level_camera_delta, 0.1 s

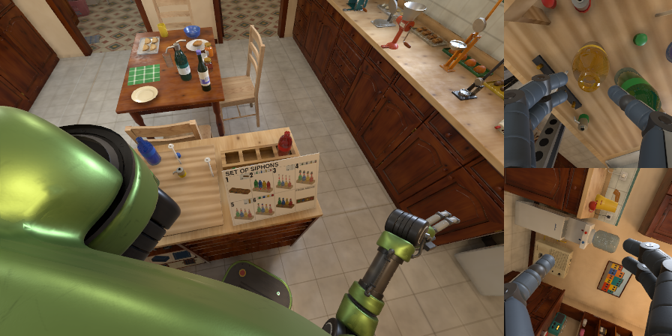R 607 634 166, 94 24 25, 12 -90 41, 80, tips 0 -49 146, 12 48 147, -12 48 147. L -635 707 402, -3 100 -5, 47 6 88, 47, tips 0 32 145, 12 -31 146, -12 -32 147. Base. Camera 934, 0 85 53, 100 0 0

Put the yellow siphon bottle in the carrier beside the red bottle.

R500500500500500500501t500501500i500501500m500501500 L500513501500501500501t500500500i500499500m500500500 B500500500
